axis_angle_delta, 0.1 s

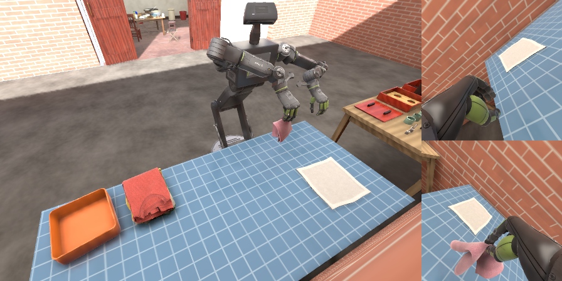R 525 -95 1035, 9 2 -100, 98 19 10, 1, tips 10 35 125, 22 48 125, 9 55 128, -13 48 122, -28 49 109. L 448 221 932, 17 1 -99, -98 -2 -17, 26, tips 15 -26 124, 21 -67 125, 4 -68 125, -13 -68 121, -28 -70 109. Base. Camera 1078 -784 1607, -67 31 -68, 42 91 0

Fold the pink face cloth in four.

right position: 0.0 0.1 0.0; gripper: 0.0; thumb: 0.8 3.4 -1.5; index: -0.4 -1.7 -0.9; middle: -0.3 -1.6 -0.8; ring: 0.0 0.0 -0.1; little: 0.0 0.1 0.0
left position: 0.0 0.1 0.0; gripper: 2.6; thumb: 0.0 0.1 0.0; index: 0.0 0.0 0.0; middle: 0.0 0.0 0.0; ring: 0.0 0.0 0.0
base: 0.0 -0.3 0.0
